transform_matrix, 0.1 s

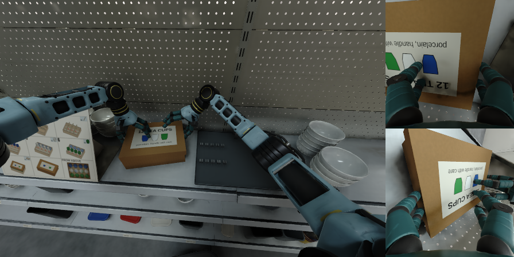R 592 1 116, -1 68 -73, 0 73 68, 102, tips 19 -60 131, 19 58 131, -19 58 131, -19 -60 131. L 591 185 100, 0 -12 -99, -1 99 -12, 101, tips 19 59 131, 19 -58 131, -19 -57 131, -19 59 131. Base. Head -8 42. Camera 138 -12 524, 73 -11 -67, -15 -99 0
right matrix: -1.000 0.003 -0.007 0.592 -0.002 0.731 0.682 0.001 0.007 0.682 -0.731 0.116; gripper: 0.102; thumb: 0.019 -0.060 0.131; index: 0.019 0.058 0.131; middle: -0.019 0.058 0.131; ring: -0.019 -0.060 0.131
left matrix: -1.000 -0.007 -0.002 0.591 -0.007 0.992 -0.125 0.185 0.003 -0.125 -0.992 0.100; gripper: 0.101; thumb: 0.019 0.059 0.131; index: 0.019 -0.058 0.131; middle: -0.019 -0.057 0.131; ring: -0.019 0.059 0.131
base: 0.000 0.000 0.000
head: -0.148 0.735

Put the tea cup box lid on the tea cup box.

right matrix: -1.000 0.002 -0.006 0.592 -0.002 0.718 0.696 0.007 0.006 0.696 -0.718 0.117; gripper: 0.086; thumb: 0.019 -0.046 0.134; index: 0.019 0.058 0.132; ring: -0.019 -0.045 0.133
left matrix: -1.000 -0.006 -0.002 0.591 -0.006 0.991 -0.134 0.180 0.003 -0.134 -0.991 0.100; gripper: 0.086; thumb: 0.019 0.047 0.133; middle: -0.019 -0.058 0.131; ring: -0.019 0.047 0.133
